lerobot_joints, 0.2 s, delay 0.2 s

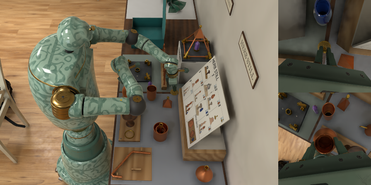R joints 88 -1 -94 113 -147 102 43, 321 107 177, 23 19 -95, 65 -76 0, 59. L joints 72 29 -84 67 -137 82 13, 592 208 41, 18 -1 -98, -8 -100 -1, 12. Torso joints 367. Base. Camera 402 -1010 1400, -2 65 -76, 100 2 -1
{"right_j1.pos": 88.4, "right_j2.pos": -0.8, "right_j3.pos": -94.3, "right_j4.pos": 112.9, "right_j5.pos": -146.6, "right_j6.pos": 101.6, "right_j7.pos": 43.2, "right_grip.pos": 53, "left_j1.pos": 72.3, "left_j2.pos": 28.7, "left_j3.pos": -83.7, "left_j4.pos": 67.5, "left_j5.pos": -137.2, "left_j6.pos": 82.3, "left_j7.pos": 13.0, "left_grip.pos": 11, "t1.pos": 367.1, "forward.pos": 0.0, "left.pos": 0.0, "turn_left.pos": 0.0}

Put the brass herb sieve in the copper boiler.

{"right_j1.pos": 87.3, "right_j2.pos": -0.7, "right_j3.pos": -95.5, "right_j4.pos": 112.6, "right_j5.pos": -147.7, "right_j6.pos": 100.7, "right_j7.pos": 43.7, "right_grip.pos": 44, "left_j1.pos": 72.3, "left_j2.pos": 28.7, "left_j3.pos": -83.7, "left_j4.pos": 67.6, "left_j5.pos": -137.3, "left_j6.pos": 82.3, "left_j7.pos": 13.0, "left_grip.pos": 0, "t1.pos": 367.1, "forward.pos": -0.1, "left.pos": 0.0, "turn_left.pos": 0.0}
